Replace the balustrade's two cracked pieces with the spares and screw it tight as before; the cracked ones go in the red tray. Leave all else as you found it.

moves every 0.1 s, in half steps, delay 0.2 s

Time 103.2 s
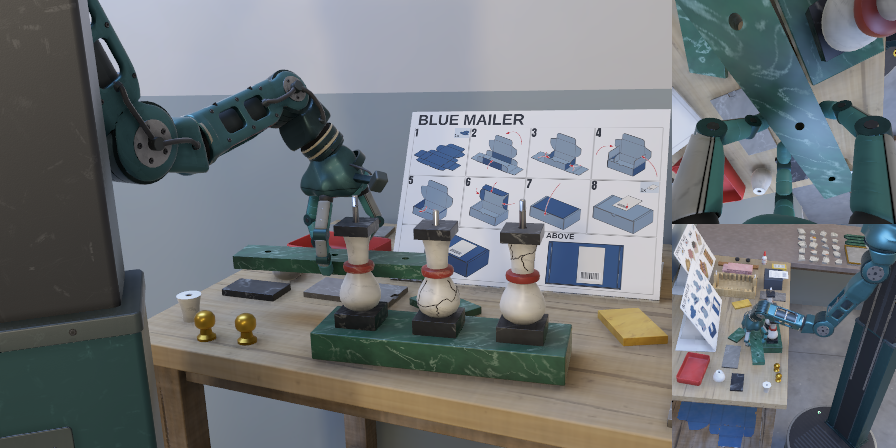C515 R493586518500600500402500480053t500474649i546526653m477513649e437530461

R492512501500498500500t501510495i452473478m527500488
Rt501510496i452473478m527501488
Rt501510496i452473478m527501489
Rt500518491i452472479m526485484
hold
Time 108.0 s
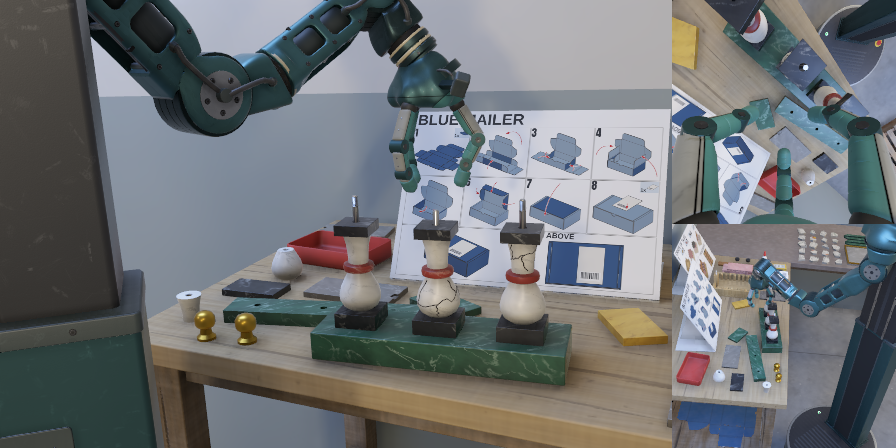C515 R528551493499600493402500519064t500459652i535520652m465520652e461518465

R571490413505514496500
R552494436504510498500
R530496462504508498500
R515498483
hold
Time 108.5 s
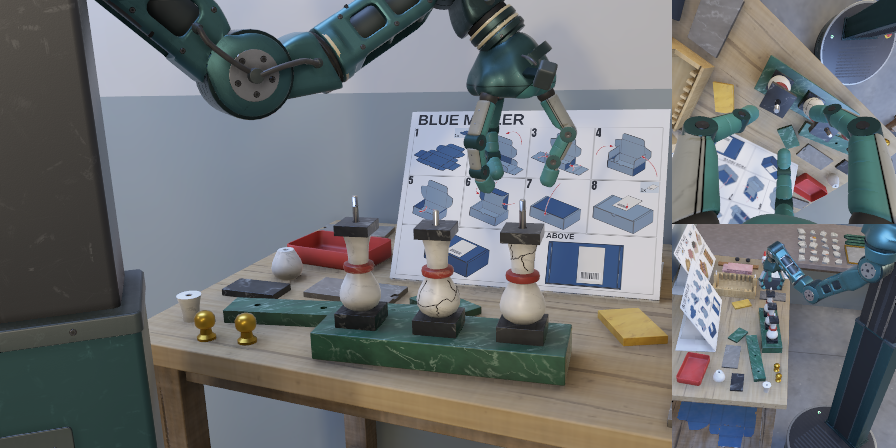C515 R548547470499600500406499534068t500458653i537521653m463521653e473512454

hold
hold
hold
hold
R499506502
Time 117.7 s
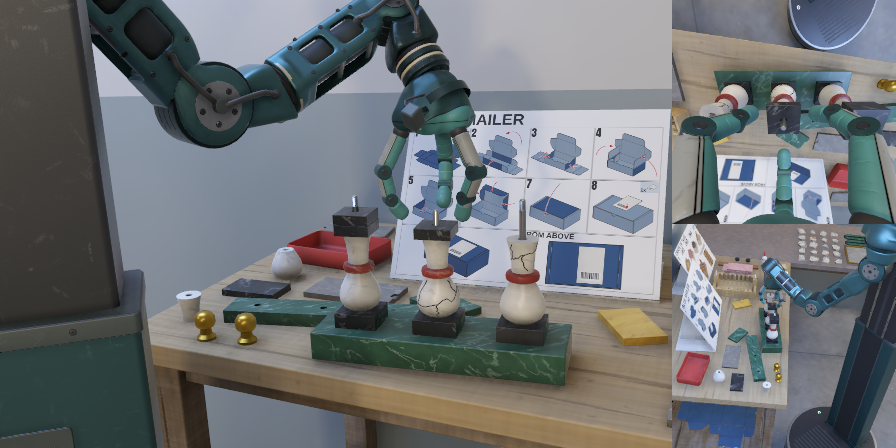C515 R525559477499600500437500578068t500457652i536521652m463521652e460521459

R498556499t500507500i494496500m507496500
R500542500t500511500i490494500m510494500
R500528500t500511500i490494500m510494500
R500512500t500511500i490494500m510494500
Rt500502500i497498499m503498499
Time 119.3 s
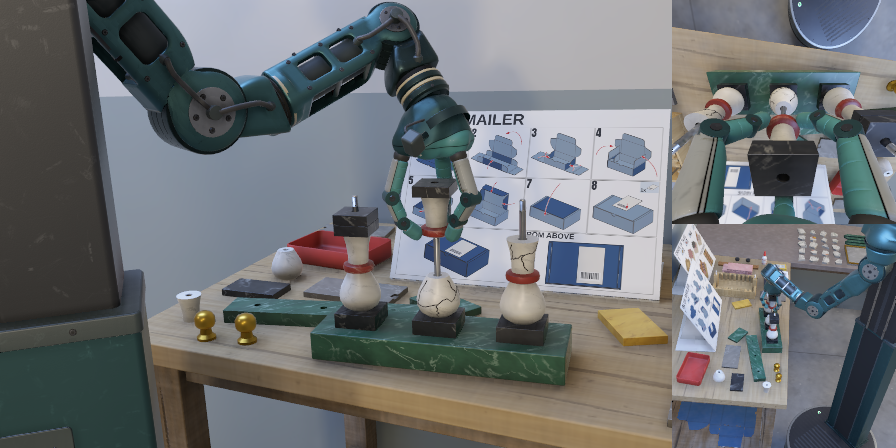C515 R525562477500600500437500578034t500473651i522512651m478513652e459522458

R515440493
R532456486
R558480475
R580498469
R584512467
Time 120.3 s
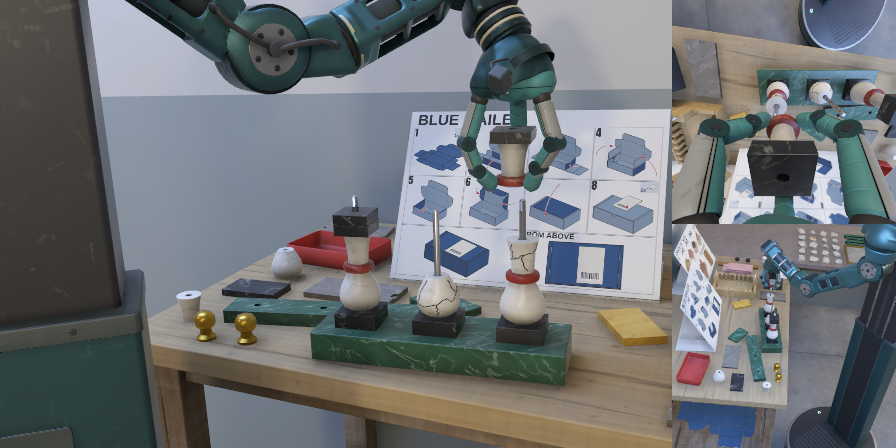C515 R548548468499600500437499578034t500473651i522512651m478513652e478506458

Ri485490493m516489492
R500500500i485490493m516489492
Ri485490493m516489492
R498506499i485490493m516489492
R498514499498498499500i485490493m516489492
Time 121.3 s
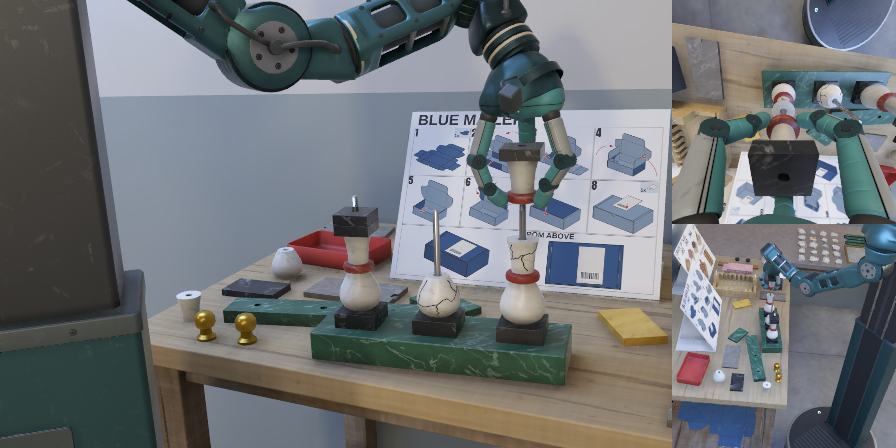C515 R549554468500600499437501577034t500473651i522512651m478513652e478506458

R500534500i485490492m515489492
R500530500i485490493m515489492
R498522499t500510496i489492495m512491494
R498512499t500503499i496497499m504497499
Rt500499500i501500500m499500500
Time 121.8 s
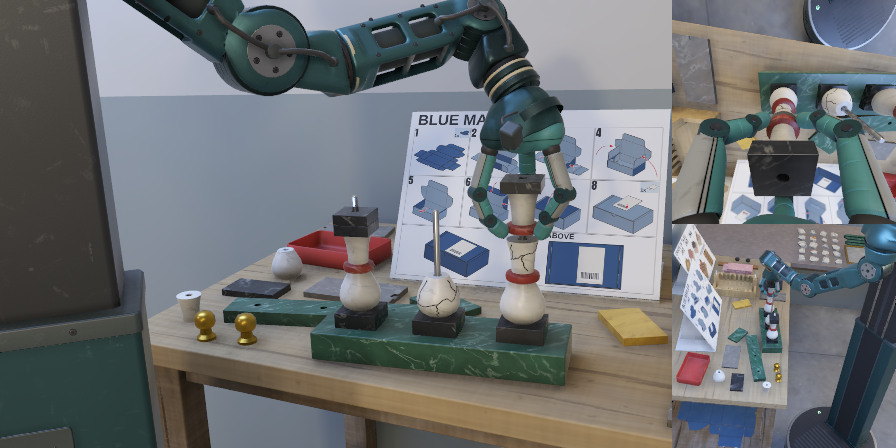C515 R550562468500600499437501577034t500473652i521512651m478513652e477507457

Rt500499500
Rt500498500i502501500m499501500
Rt500498500i502501500m498501500
Rt500494500i506503500m494503500
Rt500493500i508504500m492504500
hold
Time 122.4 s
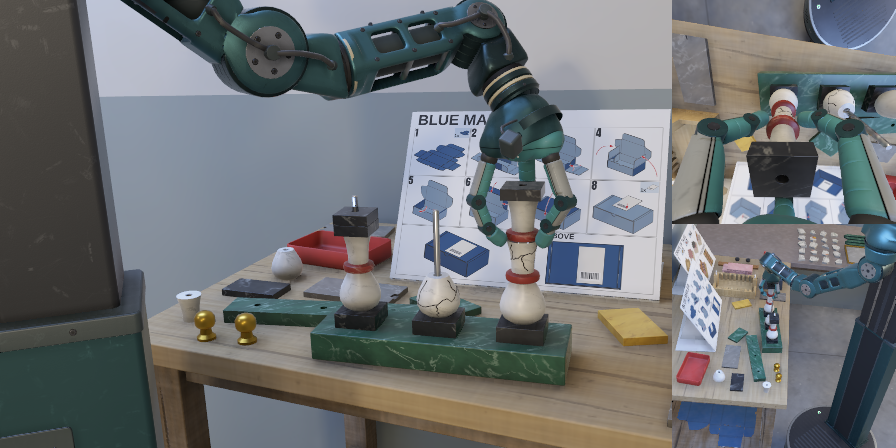C515 R550565468500600499437501577040t500470652i524514652m476514652e477508457

hold
Ri502501500
hold
Rt500499500
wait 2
R500484500t500495500i505503500m495503500
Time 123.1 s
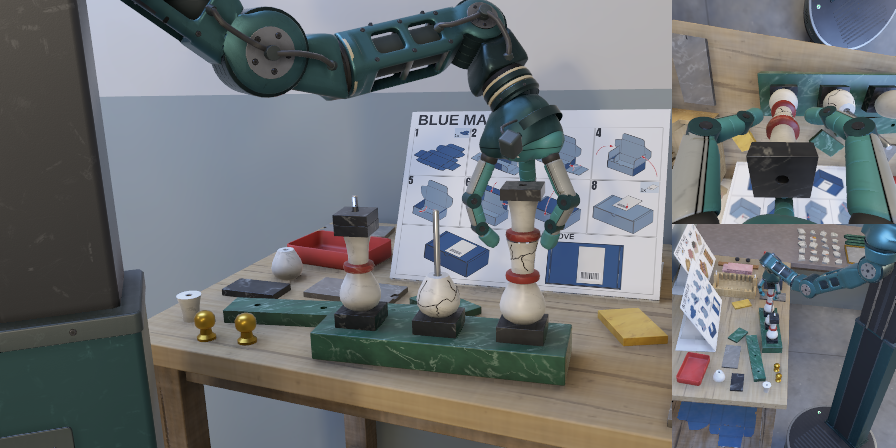C515 R550565468500600499437501577056t500464652i532518652m468518652e477508457

R500466500
R500440500m496502500
R500422500
R500412500
R497412500500498500500m501500500
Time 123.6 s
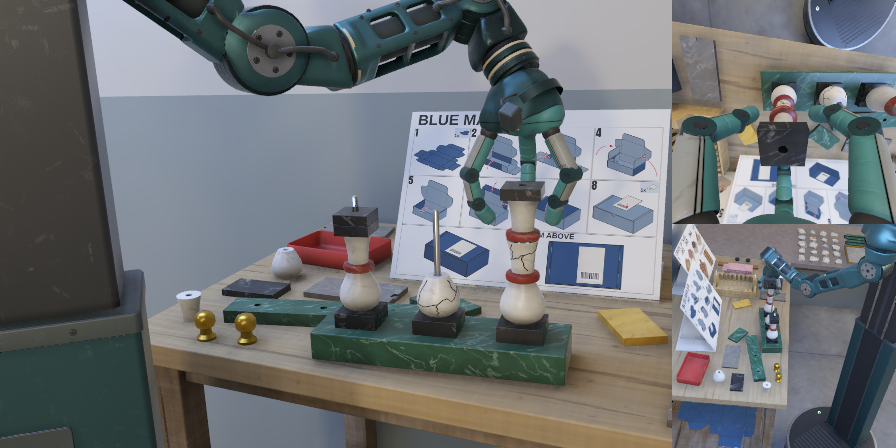C515 R550555468500600499437501577067t500458652i536521652m464521652e477507457

R486426499503490500500
R471448496507482498500
R450482491512470491500
R431510489516458485500
R418534487520448480500
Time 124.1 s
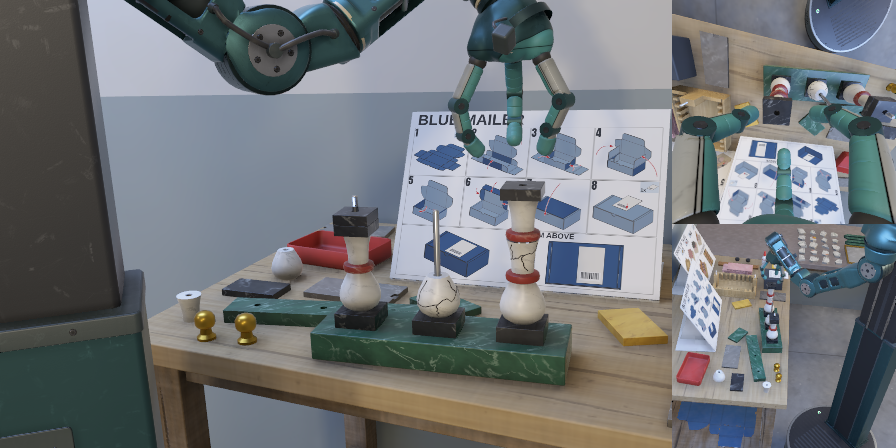C515 R545536468503600503429500571067t500458652i536521652m464521652e478507457

R416550486521444475500
R426568493520442473500
R441582499520442473500
R459584502518450476500
R474576505513460479500
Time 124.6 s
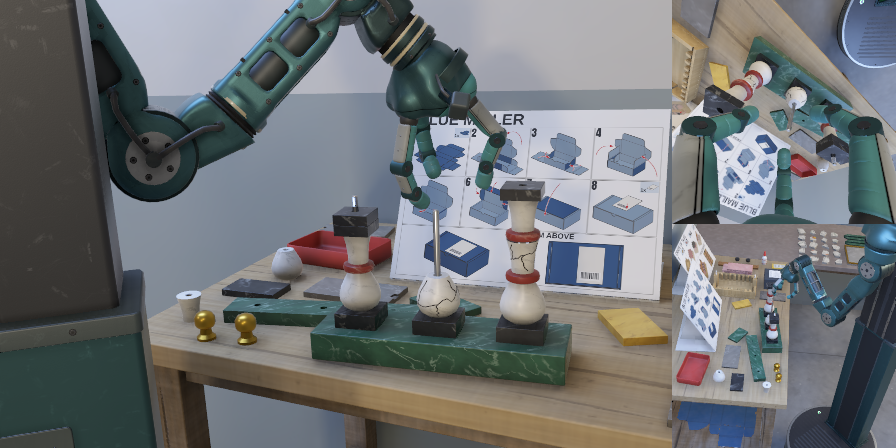C515 R525549465517595525404510528067t500458652i537521652m464521652e449530443

R486554505508474486500
R492534501506484492500
R496516499504492495500
hold
hold
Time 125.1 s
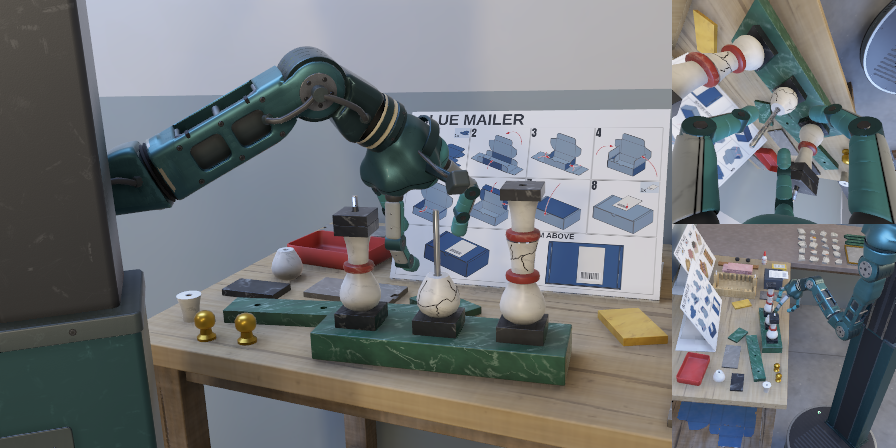C515 R520564467520590539402522501067t500458652i537521652m464521652e429536435

hold
R500506503
R502514507
R505532514
R510546520
R514558525
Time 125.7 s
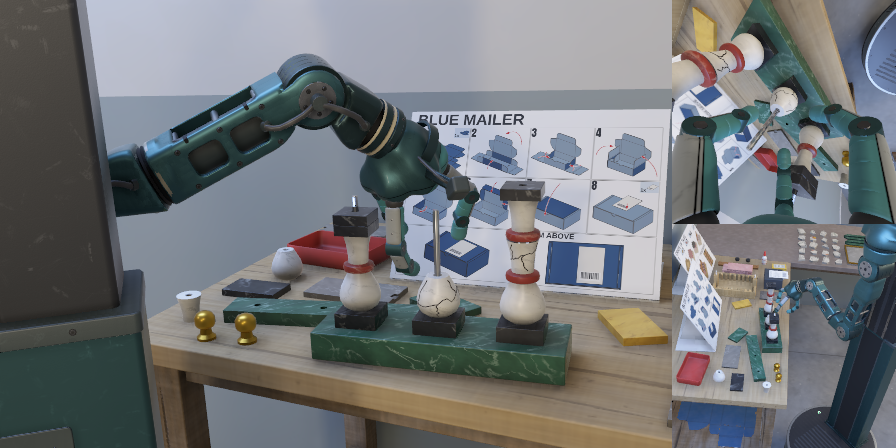C515 R520566467521590539403522501067t500458652i537521652m464521652e428536435

R515560526t500502500i498499500m502499500
R512554524i497498500m504498500
R510546520t500510498i487493497m513493497
R507534515t500503500i497498500m503498500
R505522511500502500500t500507501i495497501m505497501
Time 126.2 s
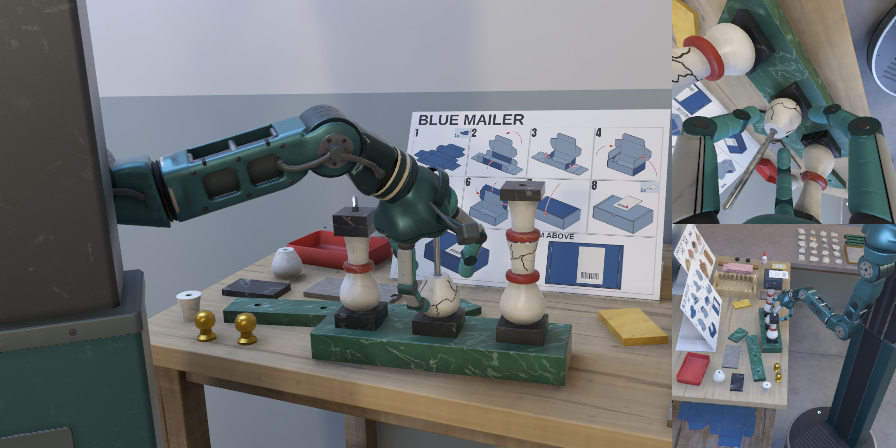C515 R523580474521590539402522500064t500459652i535520652m466520652e430536436

R502510504t500508502m497502502
hold
Rt500501500m502499500
Rt500510496i485492495m517490494
R497500500t500520491i473485487m530483486
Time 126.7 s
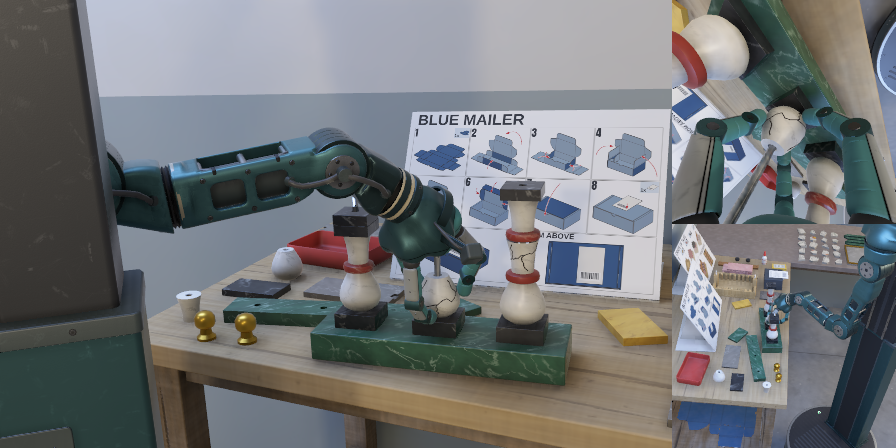C515 R525586476521590539403522501050t500468653i529517653m469518653e431536437

R500486500t500527487i467481481m536480479
R500466500i468482481m534480480
R500438500
R498420499
R499412502
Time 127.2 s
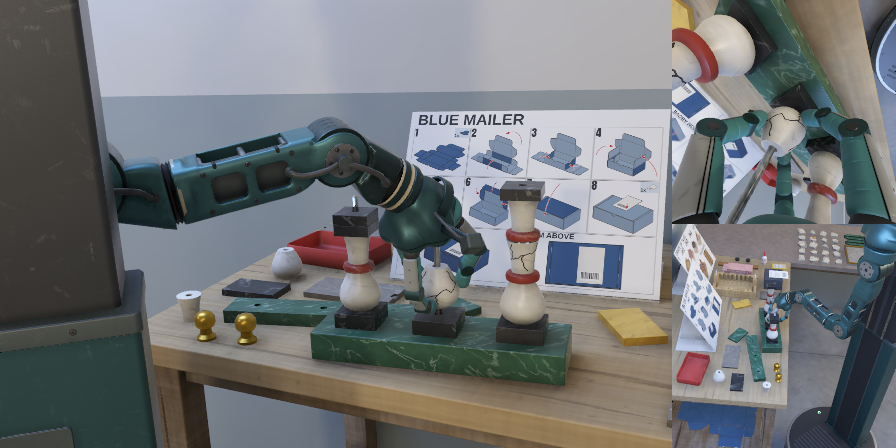C515 R525581476521590539402522501046t500469652i527515652m472516652e431536437

R499414502
R500414500500498500500
R500414500
R498414499
R498418503
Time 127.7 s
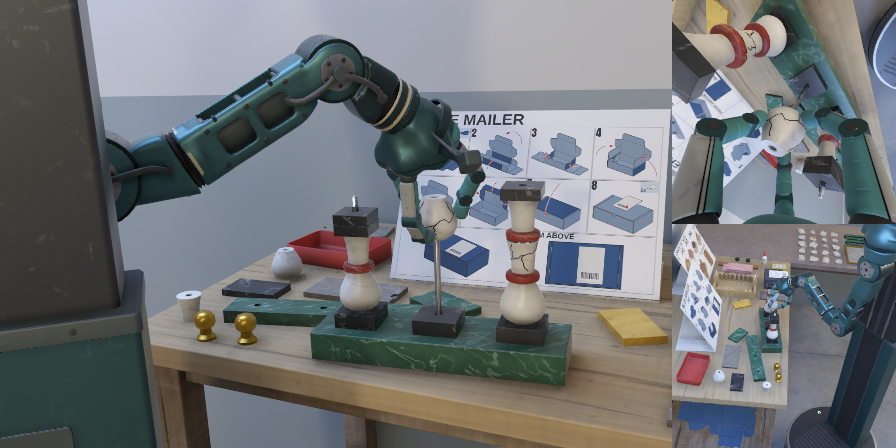C515 R525558476521590539403522501046t500470652i527515652m472516652e435535438

R493428520498496499500
R488442543497490500500i468483482
R477464575496484499500i468483482
R467482602493480500500i468483481
R458492618491478498500i468483481
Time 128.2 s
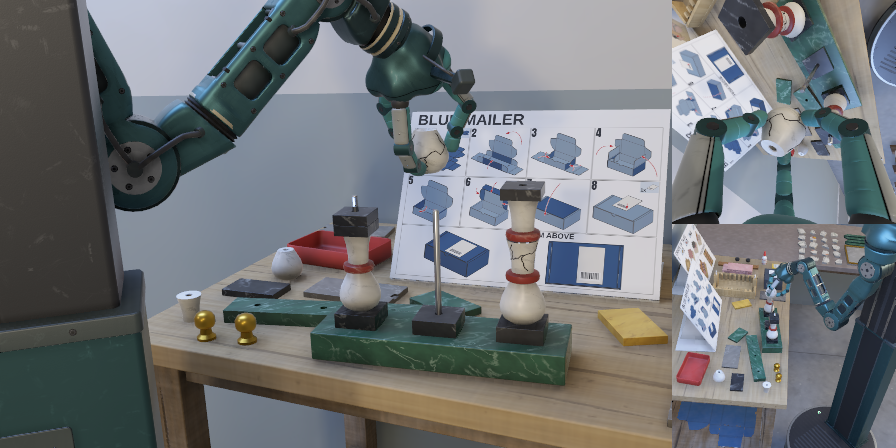C515 R523539482519590539403523496046t500470652i527515652m472516652e444532442

R458492625491478498500i468483482
R457492627493478500500i468483482
R458490625494478498500i468483482
R456492624494478498500i468484482
R458494625494476498500i468484482m534481480
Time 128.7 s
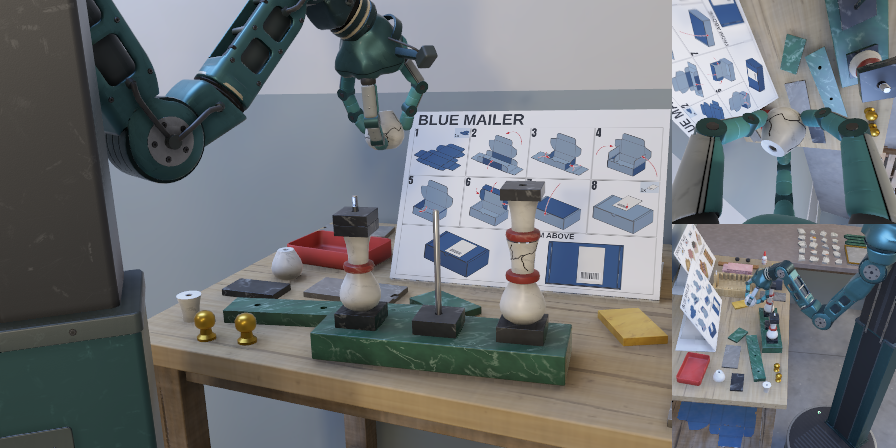C515 R512537512513593535405523477046t500470652i527515652m472516652e447529456

R459496626495476496500i468484482m534481480
R459500626495476496500i468484482m534481480
R461502625496476495500i468484482m534481480
R462504626499476494500i468484482m534481480
R463508624499476494500i468484482m534481480
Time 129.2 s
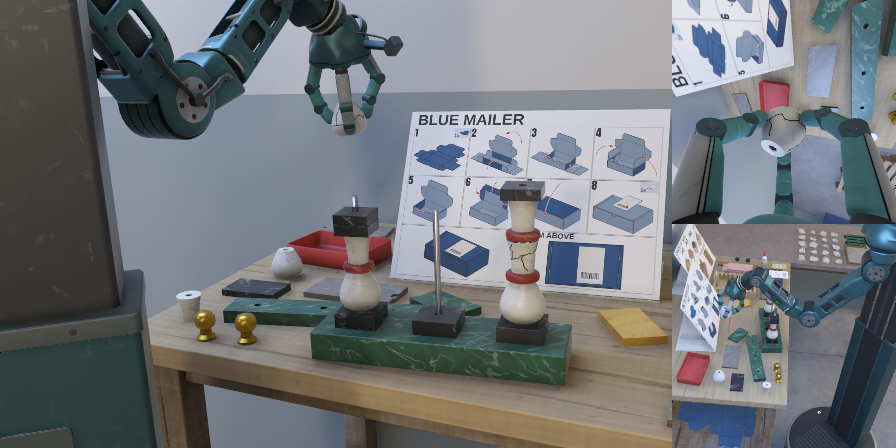C515 R500537550508595531415522453046t500470652i527515652m472516652e447520475

R465510623499476492500i468484482m534481480
R468510615499478492500i467484482m534481480
R472508603499480494500i467484482m534481480
R481504573501486496500i467484482m534481480
R489500542502492497500i467484482m534481480
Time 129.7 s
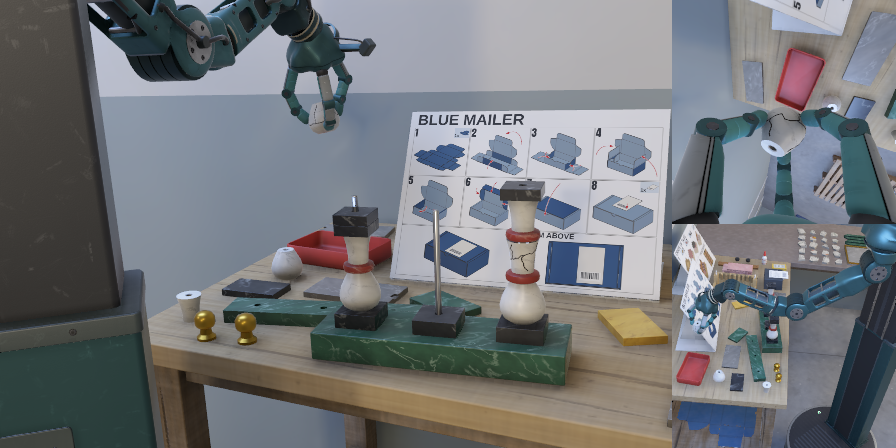C515 R490540583507595529429525435046t500470652i527515652m472516652e446504494

R498498516i467484482m534481480
Ri467485482m534481480
Ri467485482m534481480
R501500498i467485482m534481480
Ri467485482m534481480
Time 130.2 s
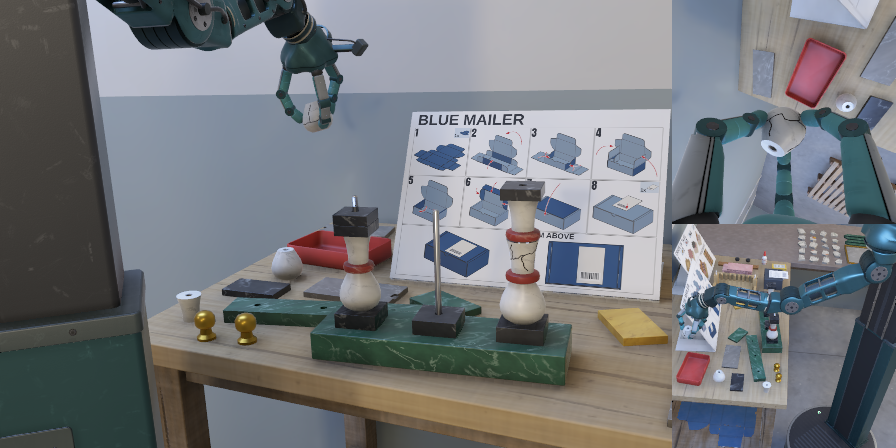C515 R488540591507595530433527431046t500470652i527515652m472516652e446495501

R500506500i467485482m534481480e500506500
R500514500i467485482m534481480e500516500
R498526499i467485482m534481480e500528500
R500536500i467485482m534481480e500536500
R500546500i467485482m534481480e500542500
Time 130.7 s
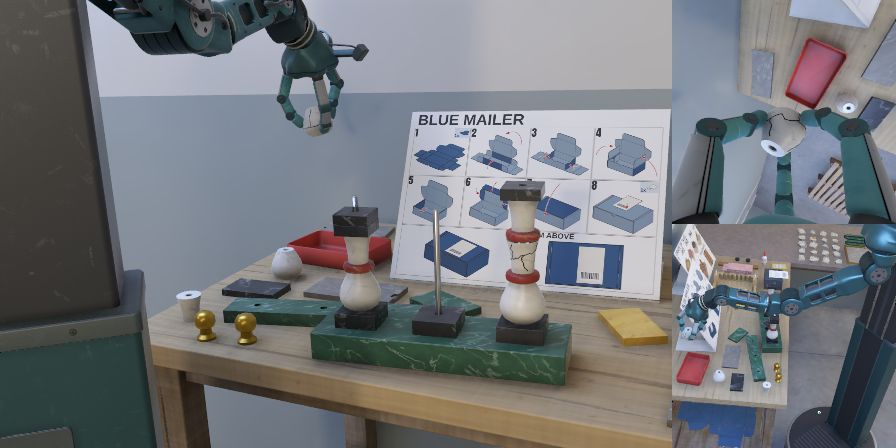C515 R488543591507595530433527431046t500470652i527515652m472516652e446496501

R500550500i467485482m534481480e501544498
R500544500i467485482m534481480e501544498
R498542499i467485482m534481480e500544500
R498540499i467485482m534481480e500544500
R498540499i467485482m535481480e500544500
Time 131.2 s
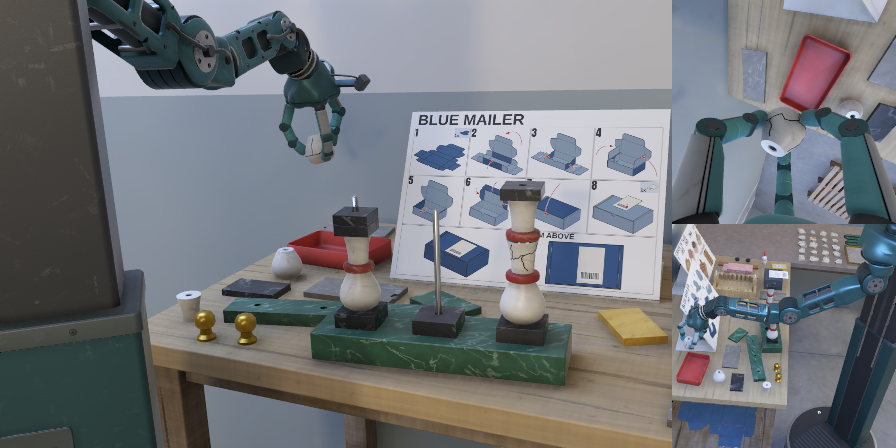C515 R488556592507595530433527431046t500470652i527515652m472516652e446507501

R500540500i467486482m535481480e500544500
R500544500i467486482m535481480e501544498
R501542498i467486482m535481480e501544498
R501540498i467486482m535481480e501542498
R500538500i466486482m535481480e500542500
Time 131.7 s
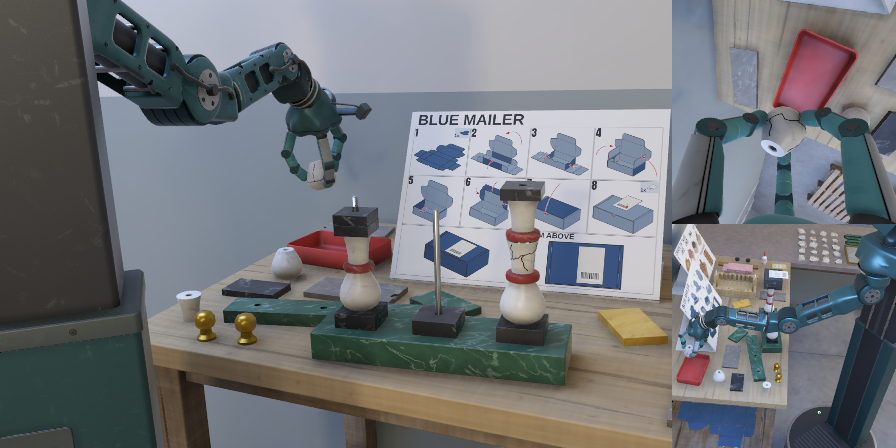C515 R488568592507595530433527431046t500470652i527515652m472516652e446520501

R498538499t500525489i466486482m535481480e500542500
R498538499i466486482m535481480e500540500
R500536500i466486482m535481480e500538500
R500536500i466486482m535481480e500540500
R500536500i466486482m535481480e500542500
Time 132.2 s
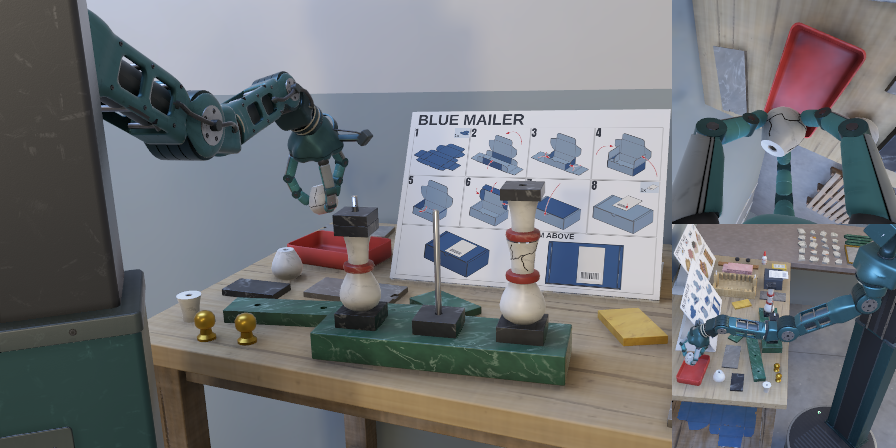C515 R488578591507595530433527431046t500469652i527515652m472516652e446531501

R498530499i466486482m535481480e500542500
R500516500i466486482m535481480e500530500
Ri466486482m535481480
Ri466486482m535481480
R500500497i466486482m535481480
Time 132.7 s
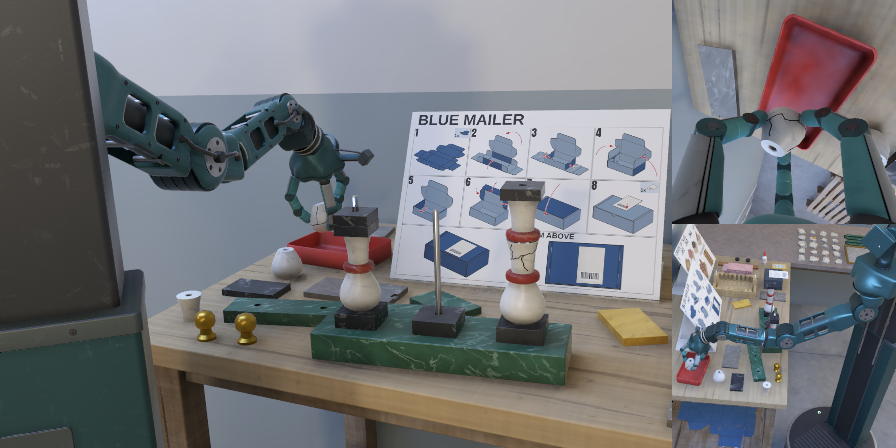C515 R488587592507595530433527431046t500469652i527515652m472516652e446541501

Ri466486482m535481480
Ri466486482m535481480
R500500500i466486482m535481480
R501510498500498500500i466486482m535481479
R502524497i466486482m535481479
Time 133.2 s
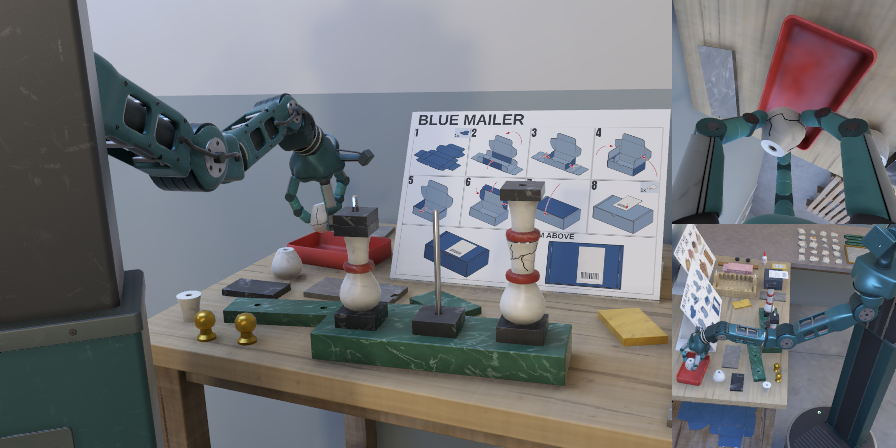C515 R488587591507595530433527431046t500469652i527515652m472516652e446542501

R502540497i466486482m535481480
R503546500i466486482m535481480
R501540498i466487482m535481480
R500526500t500519492i474489488m528485486
R500512500t500507498i490496497m510495497
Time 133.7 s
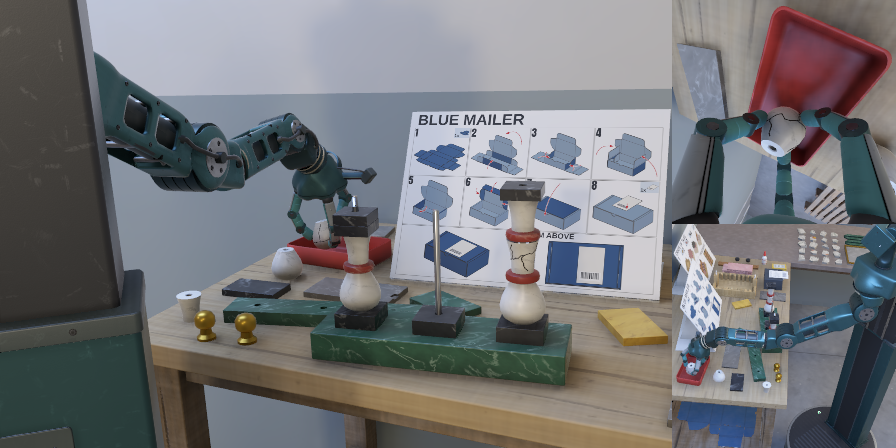C515 R488596591507595530433526430046t500469652i527515652m472516652e447542501

R500502500t500499500i501500500m499500500
Rt500499500
Rt500499500i501501500m499501500
Rt500498500i501501500m499501500
Rt500497500i503502500m497502500
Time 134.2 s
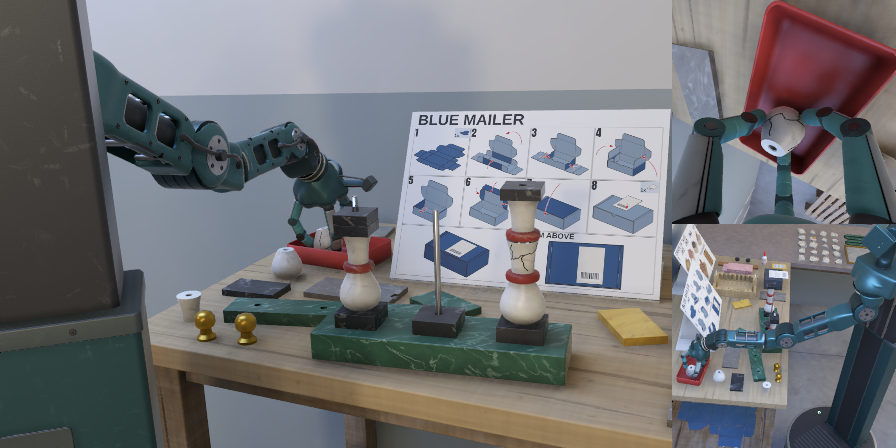C515 R488599591507595530433527430050t500467652i529517652m470517653e447541501

Rt500496500
Rt500498500m498501500
hold
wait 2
R500490497
R498476493t500499500
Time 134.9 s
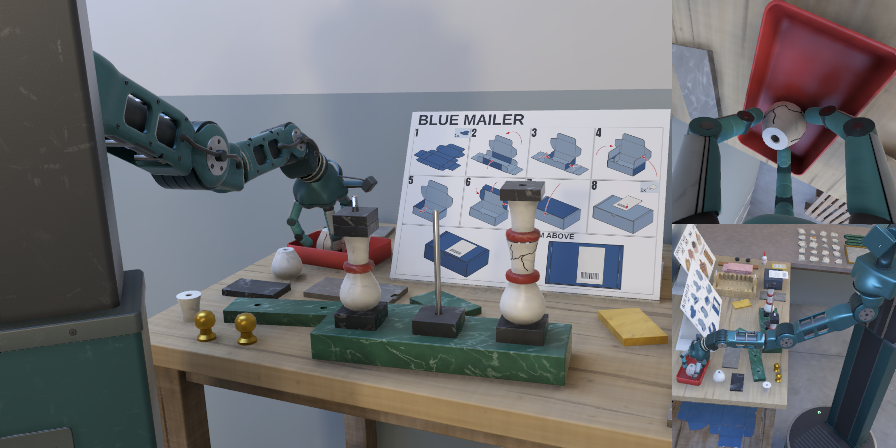C515 R488599591507595530433527430058t500463652i532518652m467519653e447541501

R496458485
R497442480
R495434479
R493434475t500497500i503502500m498501500
R489444465501496506500t500496500i504502500m497502500
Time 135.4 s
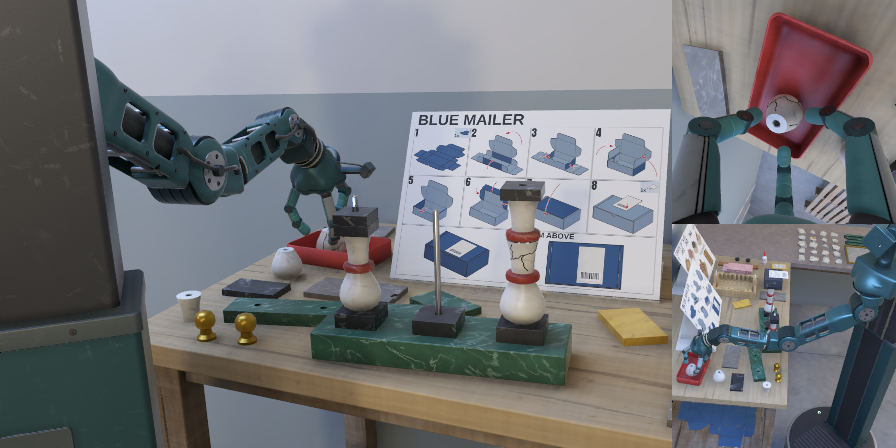C515 R488590588507595530433527431058t500462652i532518652m467519653e446546498

R482460450505492511500i504502500
R472488430507488518500
R459514413507484520500
R458530412510484520500
R461536424511486518500
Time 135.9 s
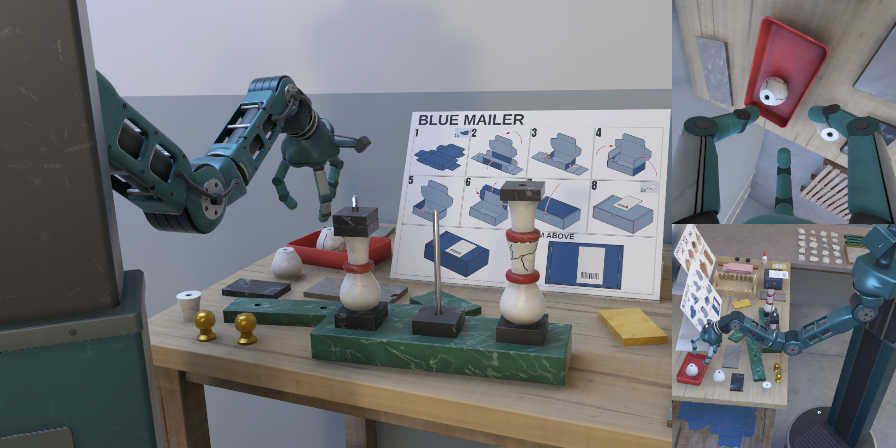C515 R483578577499594534435525428066t500458652i536521652m464521653e446555490

R472532447508490513500
R484522468506494509500
R493510485
R498504496
R500500500499498502500
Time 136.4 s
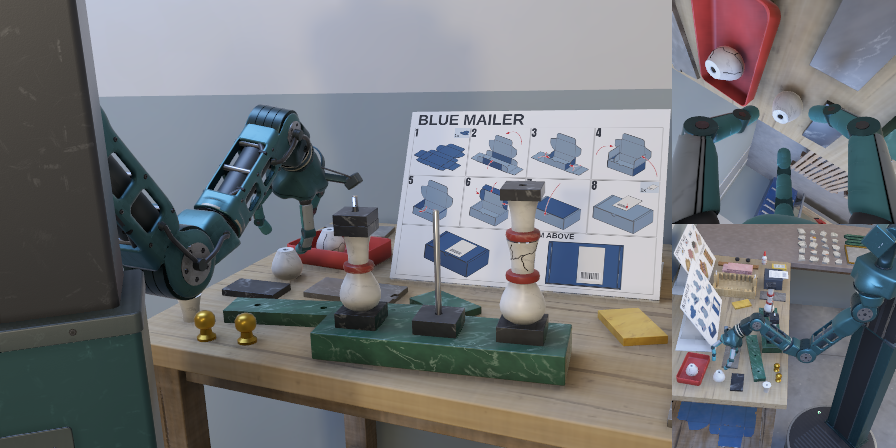C515 R474585559483590541440523424066t500458652i536521652m464521653e443569473

hold
hold
hold
hold
R500506503
R499514504
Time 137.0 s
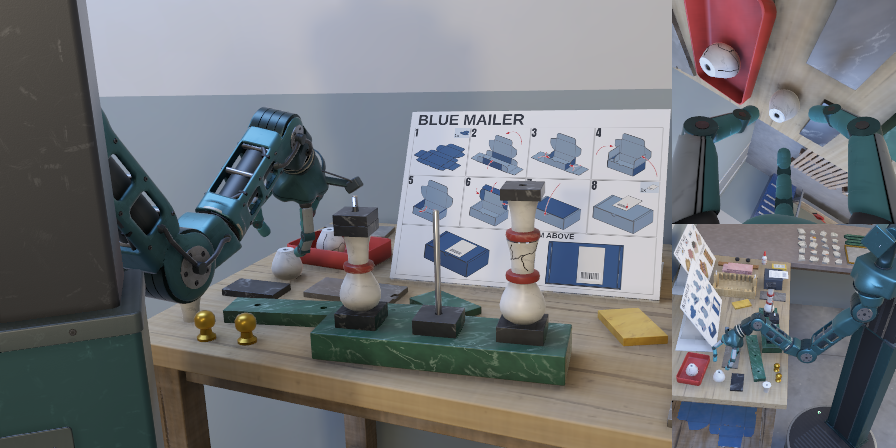C515 R474586559481589541440522423066t500458652i536521652m464521653e443570473

R495532511
R491548518t500503500i498499500m503498500
R491554523t500504499i495497499m505497499
R489548522500502500500t500511498i486492497m515492496
R493536517t500504500i497498500m503498500
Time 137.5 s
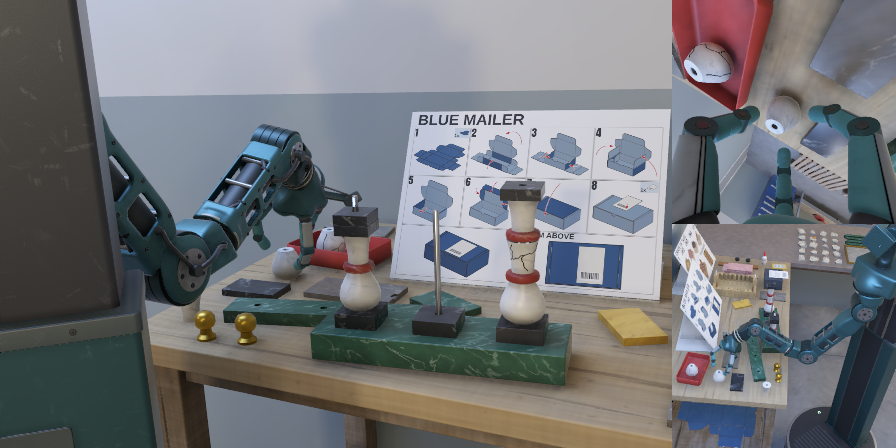C515 R473592561481589540441522423066t500459652i536521652m465520653e441570473

R495524511t500507501i496498501m503498501
R498512506t500502502i502501502m497502502
Rt500503499i496497499m505497499
Rt500513495i482490493m519489492
R498502499t500522490i471483485m531482484
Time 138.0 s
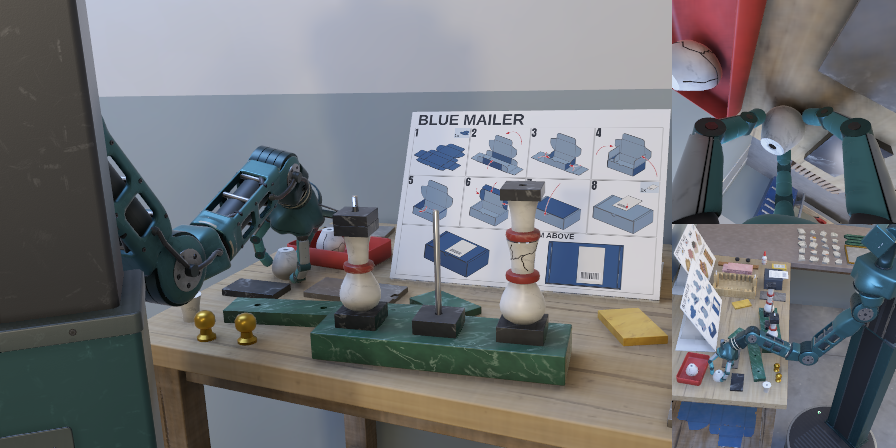C515 R471601565481589541440522423051t500467653i529517653m470517653e440570473

Rt500526489i468482482m534481481
R500490500t500525489e500490500
R500474500e500474500
R500456500e500460500
R500446500e502456501
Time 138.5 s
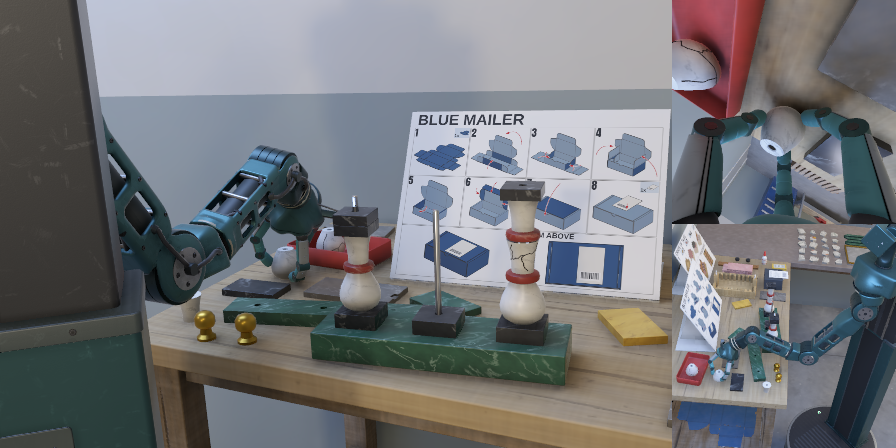C515 R471600565481590540440522423046t500468652i527516652m472516652e440570473

R501446498e502456501
R501450498e502458501
R500456500e500458500
R500460500e500458500
R500466500e498460499
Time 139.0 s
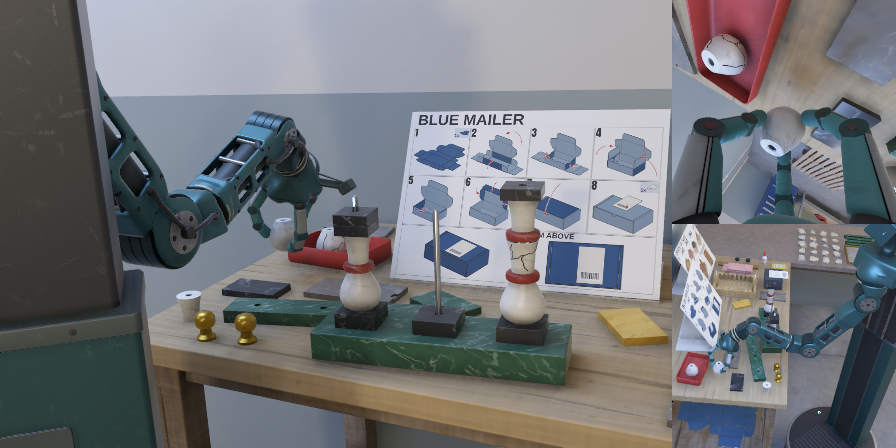C515 R471586565481590540440522423046t500468652i527516652m472516652e440559473

R500480500e500470497
hold
hold
hold
Ri469483482m533482481
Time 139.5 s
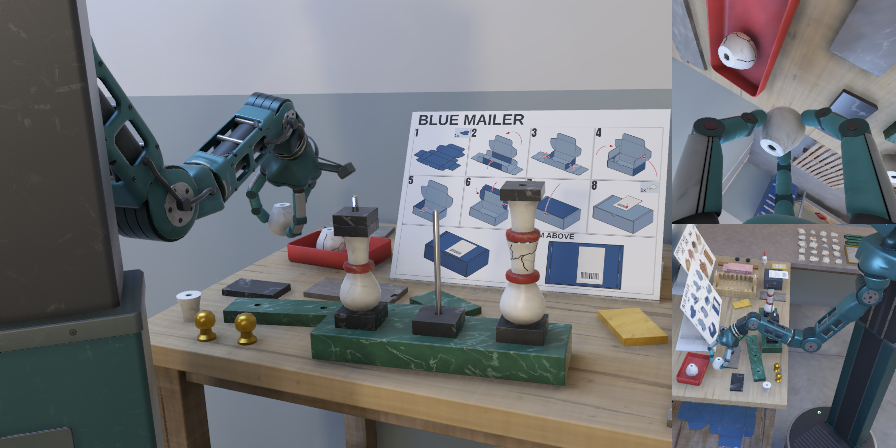C515 R471581565481590540440522423046t500468652i527516652m472516652e440550473

Ri469483482
R503492492500502500500i469484482
R512488484500504500500i469484483
R526480465497510500500i469484483
R540468445496516502500i469484483
R554456426496520502500i469484483
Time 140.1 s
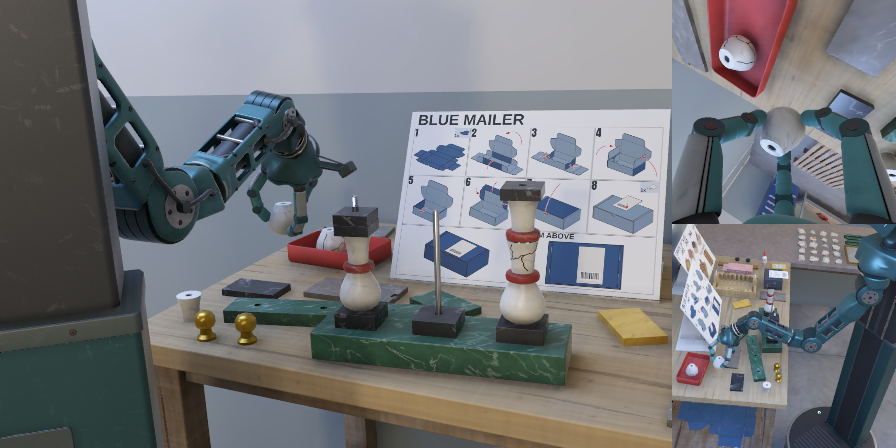C515 R472580564482590541439522424046t500468652i527515651m472516652e440551472

R563450415494524501500i469484483
R567448408494528501500i469484483
R569450406494528501500i469484483
R567454405494528501500i468484483
R567458402496530499500i468484483m533482482
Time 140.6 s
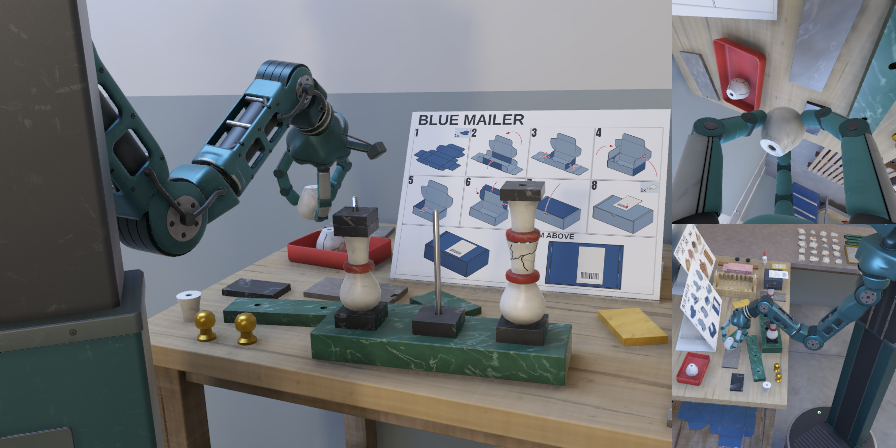C515 R487569544489591540424519438046t500468652i527515651m472516652e444553465

R565460398495530496500i468484483m533482482
R563462397497530498500i468484483
R561464396497530498500i468484482m533482481
R561466393500532497500i468484482m533482481
R558470391502532497500i468485483
